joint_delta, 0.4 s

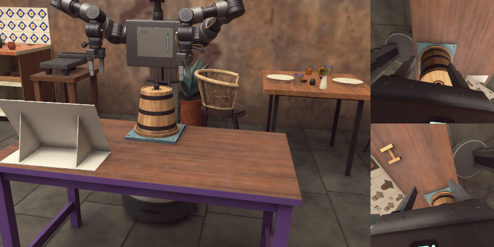R joints 125 33 -116 123 -70 21 97, 449 -230 1042, 1 0 -100, -99 17 -1, 80. L joints 123 34 -113 123 -72 21 75, 449 231 1041, 0 0 -100, 98 -20 0, 80. Torso joints 721. Base. Camera 2126 506 1380, -93 -15 -33, -16 99 2

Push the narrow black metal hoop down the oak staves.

done
